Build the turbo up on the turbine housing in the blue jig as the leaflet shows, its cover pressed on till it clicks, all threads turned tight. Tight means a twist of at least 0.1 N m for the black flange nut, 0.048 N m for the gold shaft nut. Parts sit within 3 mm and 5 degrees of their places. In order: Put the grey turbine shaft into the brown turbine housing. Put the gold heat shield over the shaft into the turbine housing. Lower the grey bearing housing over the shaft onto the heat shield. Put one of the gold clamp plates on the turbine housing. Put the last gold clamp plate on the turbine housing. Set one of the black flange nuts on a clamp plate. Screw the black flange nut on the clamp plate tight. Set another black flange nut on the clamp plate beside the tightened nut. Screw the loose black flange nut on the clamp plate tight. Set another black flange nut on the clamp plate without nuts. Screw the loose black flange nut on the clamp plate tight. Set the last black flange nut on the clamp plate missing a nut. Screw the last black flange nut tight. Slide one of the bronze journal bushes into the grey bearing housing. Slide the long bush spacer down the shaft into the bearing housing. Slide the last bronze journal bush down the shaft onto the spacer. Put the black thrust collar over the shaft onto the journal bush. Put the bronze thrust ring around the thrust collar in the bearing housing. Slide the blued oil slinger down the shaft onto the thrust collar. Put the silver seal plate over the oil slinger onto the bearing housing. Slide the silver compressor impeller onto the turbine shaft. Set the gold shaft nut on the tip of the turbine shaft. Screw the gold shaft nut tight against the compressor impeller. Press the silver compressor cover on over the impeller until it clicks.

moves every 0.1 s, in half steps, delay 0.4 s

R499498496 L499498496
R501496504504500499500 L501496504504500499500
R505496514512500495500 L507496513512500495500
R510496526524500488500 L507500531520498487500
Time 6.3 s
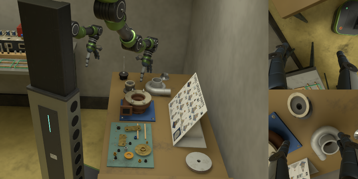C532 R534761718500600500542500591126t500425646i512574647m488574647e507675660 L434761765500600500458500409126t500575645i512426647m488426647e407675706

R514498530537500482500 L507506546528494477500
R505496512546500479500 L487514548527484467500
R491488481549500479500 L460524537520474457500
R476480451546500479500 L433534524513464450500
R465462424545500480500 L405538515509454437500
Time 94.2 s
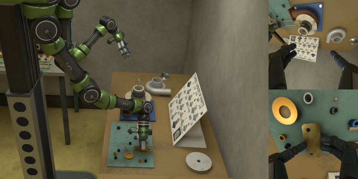C532 R528791563502600499500501600030t500477629i512523631m488523631e457692552 L501706691551582475519518597093t500556645i512446647m488446647e412701641

Rt500504498i500497499m500497499
Rt500501500i500499500m500499500
Rt500498500i500502500m500502500
Rt500497500i500503500m500503500
R497500500t500492500i500508500m500508500
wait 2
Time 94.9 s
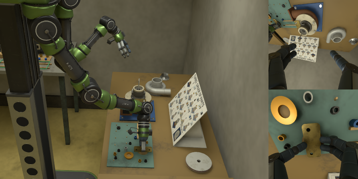C532 R528791563502600499499501600030t500477629i512524631m488523631e458692552 L501706691551582475519518597093t500556645i512446647m488446647e412701641

Rt500497501i500502500
hold
hold
R499494499
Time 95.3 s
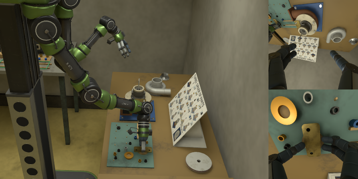C532 R528791563502600499499501600042t500471629i512529631m488529631e458692553 L501706691551582475519518597093t500556645i512446647m488446647e412701641

R499486499
R493474496503502500500
R483464491506504500500
R458462482513512499500
R428466469521520497500
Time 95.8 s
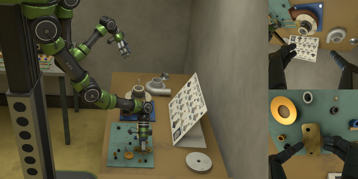C532 R528791563502600499499501600046t500468630i512531631m488531631e458692553 L501706691551582475519518597093t500556645i512446647m488446647e412701641

R397470462531528495500
R375466460537532493500
R370454466539532491500
R369440471536532491500
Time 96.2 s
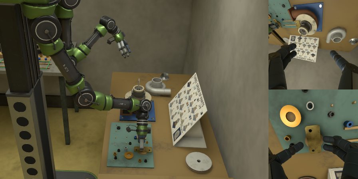C532 R525785561502600503504497600046t500468630i512531631m488531631e452695549 L501706691551582475519518597093t500556645i512446647m488446647e412701641

R375426480534528493500
R382416487533526494500
R388408495531522493500
R394402500530520494500
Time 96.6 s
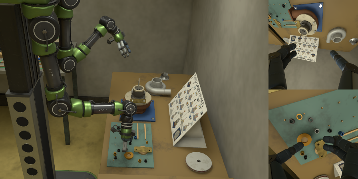C532 R504779556509597523521476595046t500468630i512531631m488531631e425701538 L501706691551582475519518597093t500556645i512446647m488446647e412701641

R399394503529518493500
R405390506527516494500
R413388510526514492500
R420388511523512492500
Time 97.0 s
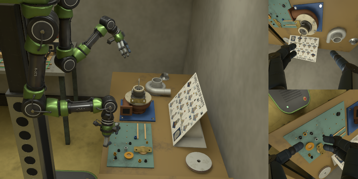C532 R484764554518590539533457584046t500468630i512531631m488531631e399699532 L501706691551582475519518597093t500556645i512446647m488446647e412701641

R434402512519510494500
R452424510516508496500
R471452507
hold
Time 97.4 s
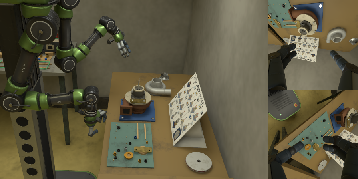C532 R469745556526583550538444573046t500468630i512531631m488531631e377692531 L501706691551582475519518597093t500556645i512446647m488446647e412701641

R496492501
hold
hold
R499500499501500499500
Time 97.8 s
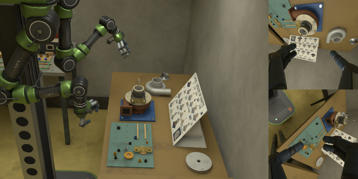C532 R461732557531578555540437567046t500468630i512531631m488531631e365685532 L501706691551582475519518597093t500556645i512446647m488446647e412701641

hold
hold
hold
B500501497
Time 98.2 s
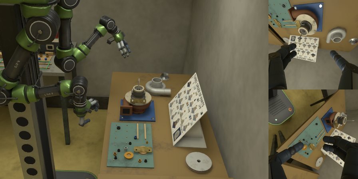C532 R461732557531577555540437566046t500468630i512531631m488531631e365684533 L501706691551582475519518597093t500556645i512446647m488446647e412701641

B499503487
B498506472
B498510457
B498513444
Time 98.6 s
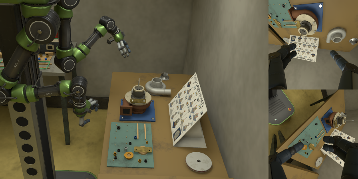C532 R460732557531577556539436566046t500468630i512531631m488531631e364684533 L501706691551582475519518597093t500556645i512446647m488446647e412701641

B497516435
B497517428
B497518425
B497518424
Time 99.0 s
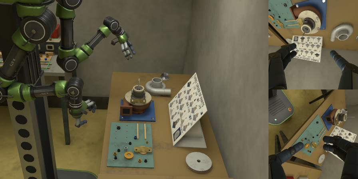C532 R457732554536577553545436562046t500468630i512531631m488531631e360684538 L509706684548582471528518595093t500556645i512446647m488446647e415701642

B497517428
R500500500 B498515434
B498513444
B498510455
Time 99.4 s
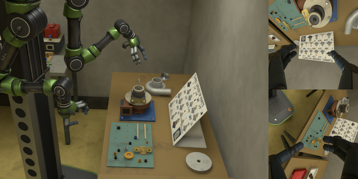C532 R447732551546577544557436551046t500468630i512531631m488531631e349684554 L525706667541582461547518587093t500556645i512446647m488446647e424701645

B498507469
B499503485
hold
hold
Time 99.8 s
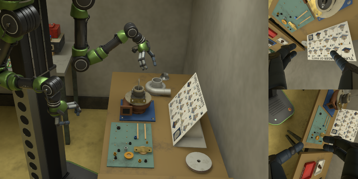C532 R438732549553577535566436540046t500468630i512531631m488531631e342684571 L536706649533582454562518577093t500556645i512446647m488446647e433701646

hold
hold
hold
hold
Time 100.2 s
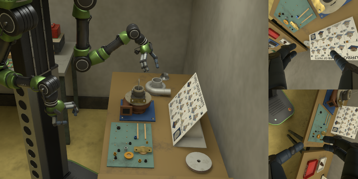C532 R436732549555577533567436537046t500468630i512531631m488531631e340684576 L538706644532582453565518574093t500556645i512446647m488446647e436701645

R499506501e500506500 L499506501e500506500
R500520500e500520500 L500520500e500520500
R499536499e500536500 L499536499e500536500
R499544499e500546500 L499542499e500546500
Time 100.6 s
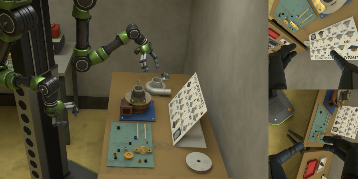C532 R436732549555577533567436537046t500468630i512531631m488531631e340684576 L538706644532582453565518574093t500556645i512446647m488446647e436701645

R500538500e500540500 L499536499e501540501
L500520500e503524500
hold
hold
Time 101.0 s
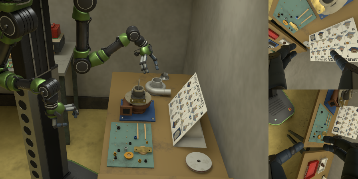C532 R436736549555577533567436537046t500468630i512531631m488531631e340687576 L538710644532582453565518574093t500556645i512446647m488446647e436704645

R497500500
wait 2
L506506489494496503500t500504500i500495500m500495500
L517514471484492507500t500508500i500491500m500491500
R500500500 L533526445468484513500t500508500
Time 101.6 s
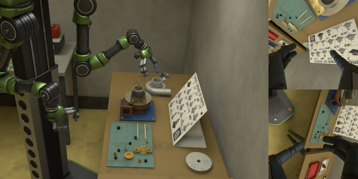C532 R436740549555577533567436537046t500468630i512531631m488531631e340692575 L538714644532582453565518574093t500556645i512446647m488446647e436709646

L547536418458478520500
L556544402450470525500
L559550390448466532500i500499500m500499500
L556552387448460538500
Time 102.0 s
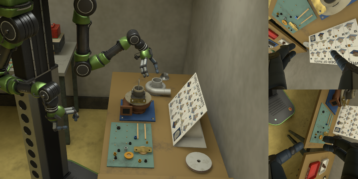C532 R436740549555577533567436537046t500468630i512531631m488531631e340692576 L539715642531581451563521575100t500559645i512442647m488442647e437709646

L554554384449458542500
L548558384456452547500
L544564386461450550500
L537568387468446554500
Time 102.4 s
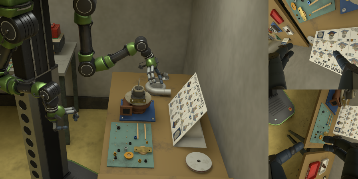C532 R436740549555577533567436537046t500468630i512531631m488531631e340692576 L548722627530570435546549574110t500564645i512438647m488438647e444709647

L527574388474444557500
L515580390482442563500
L504586393489440565500
L490590398499440566500
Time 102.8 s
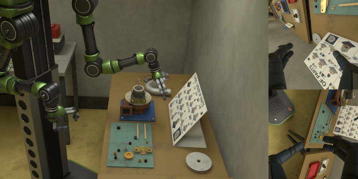C532 R436740549555577533567436537046t500468630i512531631m488531631e340692576 L557732606532559425509576564110t500564645i512437647m488437647e455709646

L474592404509438565500
L458592414520438566500
L441590421529438566500
L422584434537440564500
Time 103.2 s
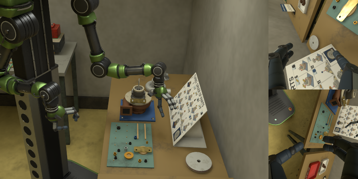C532 R436740549555577533567436537046t500468630i512531631m488531631e340692576 L560746587535562429461578549110t500564645i512437647m488437647e465707641

L407576444546442561500
L395564458553446554500
L394550468556452549500
L409534481548462537500
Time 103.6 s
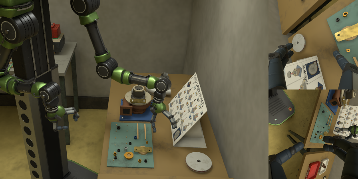C532 R436740549555577533567436537046t500468630i512531631m488531631e340692576 L554762571530580449420550532110t500564645i512437647m488437647e474703632

L434520491536474527500
L462508497519486515500
hold
hold
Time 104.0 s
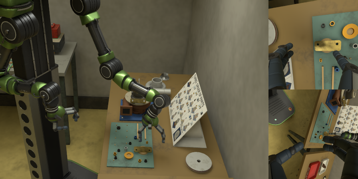C532 R436740549555577533567436537046t500468630i512531631m488531631e340692576 L537775563511598483401513511110t500564645i512437647m488437647e480698620

hold
L500498503500500500500
L499500501
L499508501
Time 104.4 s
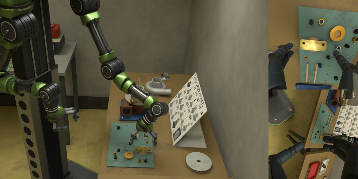C532 R436740549555577533567436537046t500468630i512531631m488531631e340692576 L528778562500600500400500500110t500564645i512437647m488437647e483695615

L500518500
L501534501
L503546503
L500550503
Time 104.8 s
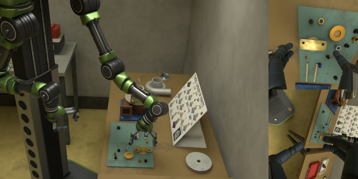C532 R436740549555577533567436537046t500468630i512531631m488531631e340692576 L528778562500600500400500500110t500564645i512437647m488437647e483695615

L500544503
L499532501
L499522501
hold
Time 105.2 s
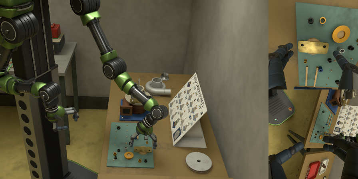C532 R436740549555577533567436537046t500468630i512531631m488531631e340692576 L529784562500600500400500500110t500564645i512437647m488437647e485693613

hold
hold
hold
Lt500494500i500504500m500505500
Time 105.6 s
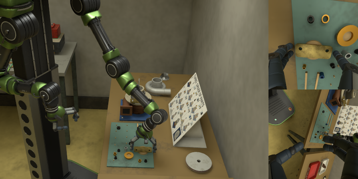C532 R436740549555577533567436537046t500468630i512531631m488531631e340692576 L529790562500600500400500500110t500564645i512437647m488437647e489689609

hold
Li500504500
Lt500494500i500505500m500505500
Lt500499500i500505500m500505500
Li500505500m500505500
Lt500496500i500501500m500502500
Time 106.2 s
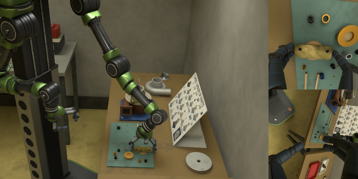C532 R436740549555577533567436537046t500468630i512531631m488531631e340692576 L529790562500600500400500500103t500560645i512440647m488440647e490688609

Lt500490501i500503501m500504501
Lt500485501i500506501m500507501
Li500509501m500509501
Lt500487501i500511501m500511501
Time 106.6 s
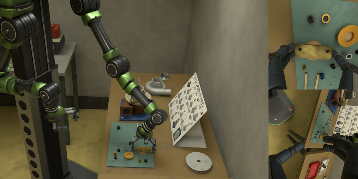C532 R436740549555577533567436537046t500468630i512531631m488531631e340692576 L529790562500600500400500500098t500559645i512444647m488444646e490688609

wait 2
L499494501
L499488501500498500500
L503472500499496499500
L507456499500494494500
L511436498496490484500
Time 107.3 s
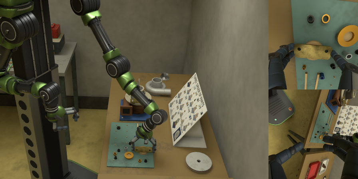C532 R436740549555577533567436537046t500468630i512531631m488531631e340692576 L529790562500600500400500500095t500555645i512443647m488443647e490688609

L513420496494484476500
L506408500486480467500
L496398507479478462500
L485392516473478459500
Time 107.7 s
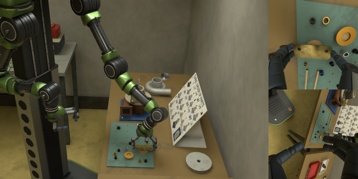C532 R436740549555577533567436537046t500468630i512531631m488531631e340692576 L530785562502600500400502497095t500555645i512443647m488443647e487691611

L478378520472476458500
L477366522469474458500
L482358519470470462500
L490354515470466468500
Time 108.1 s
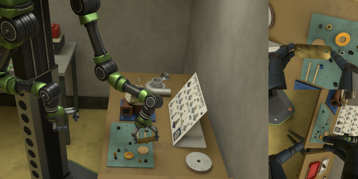C532 R436740549555577533567436537046t500468630i512531631m488531631e340692576 L531770562521597493403520485095t500555645i512443647m488443647e473701622

L495352513470462473500
L497354514468460478500
L495358524467458482500
L494370541466456487500
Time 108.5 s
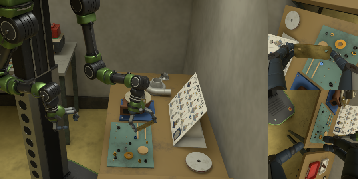C532 R436740549555577533567436537046t500468630i512531631m488531631e340692576 L528747565545587482414537465095t500555645i512443647m488443647e456708636

L492394568469450493500
L492424595473444500500
L490458619479438506500
L492482633481434512500
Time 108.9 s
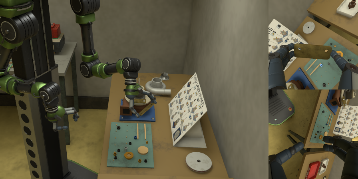C532 R436740549555577533567436537046t500468630i512531631m488531631e340692576 L528722568561577479431538438095t500555645i512443647m488443647e449709642

L496500640484432518500
L503512642485428519500
L511520640484426521500
L513526641482422519500
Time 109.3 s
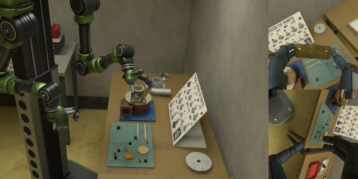C532 R436740549555577533567436537046t500468630i512531631m488531631e340692576 L527710585565575489456526414095t500555645i512443647m488443647e441709649

L513526641481420518500
L512524642482418516500
L509518645481418512500
L505514646480416511500
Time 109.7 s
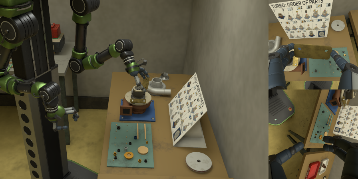C532 R436740549555577533567436537046t500468630i512531631m488531631e340692576 L528712610557582507494513401095t500555645i512443647m488443647e431708653

L499508646479416506500
L495504644477416502500
L485504640476416501500
L476512626474418502500
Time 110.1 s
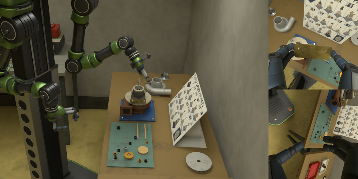C532 R436740549555577533567436537046t500468630i512531631m488531631e340692576 L529716635541589521540502409095t500555645i512443647m488443647e425707650

L468536604471422507500
L466564578468426513500
L474598554465434519500
L483618538465444521500
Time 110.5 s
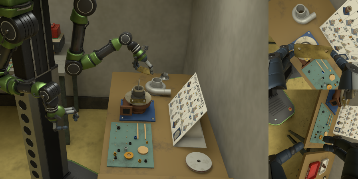C532 R436740549555577533567436537046t500468630i512531631m488531631e340692576 L528717659528593524579492440095t500555645i512443647m488443647e424707644

L492620527470456520500
L496602520475468518500
L500572511485480511500
L498542504
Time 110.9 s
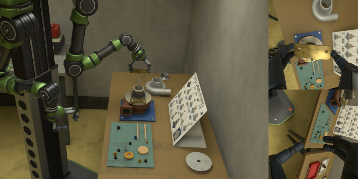C532 R436740549555577533567436537046t500468630i512531631m488531631e340692576 L522729672511599513598491480095t500555645i512443647m488443647e424707639

L499518501499496501500
hold
hold
hold
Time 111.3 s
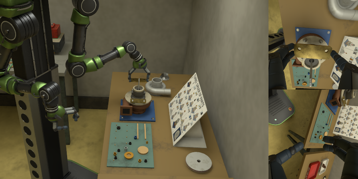C532 R436740549555577533567436537046t500468630i512531631m488531631e340692576 L522746675500600500600500500095t500555645i512443647m488443647e427708639

hold
hold
L501498499
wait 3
L500502500
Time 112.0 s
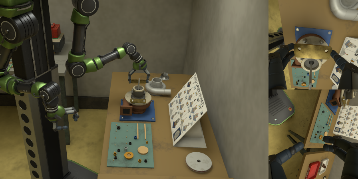C532 R436740549555577533567436537046t500468630i512531631m488531631e340692576 L522747675500600500600500501095t500555645i512443647m488443647e427708639

L500508500
L500518500
L497528500501502499500
L497542500
L497550500
L499550499
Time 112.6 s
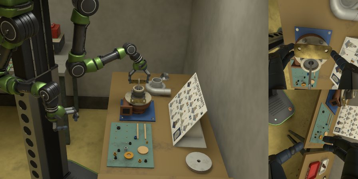C532 R436740549555577533567436537046t500468630i512531631m488531631e340692576 L522748675500600500600500501095t500555645i512443647m488443647e427708639

L500544500
L500534500
L500528500
L499522499
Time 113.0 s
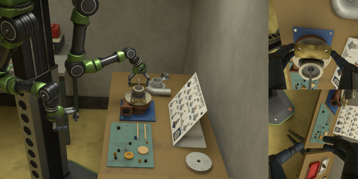C532 R436740549555577533567436537046t500468630i512531631m488531631e340692576 L522755675500600500600500500095t500555645i512443647m488443647e426707638

L499518499
L497514500
L499512501
hold
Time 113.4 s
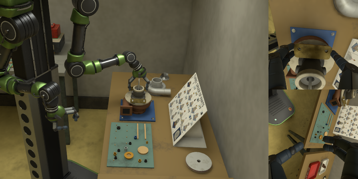C532 R436740549555577533567436537046t500468630i512531631m488531631e340692576 L522762675500600500600500500095t500555645i512443647m488443647e426707638

hold
hold
Lt500491501i500508501m500509501
Lt500497500i500503500m500503500
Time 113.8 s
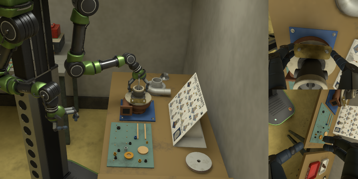C532 R436740549555577533567436537046t500468630i512531631m488531631e340692576 L522765675500600500600500500095t500555645i512443647m488443647e426707638

Lt500501500i500499500m500499500
Lt500502500i500498500m500498500
Lt500503500i500496500m500496500
Lt500504500i500496500m500496500
L499500499t500507500i500495500m500495500
Li500498500m500498500
Lt500503500m500499500
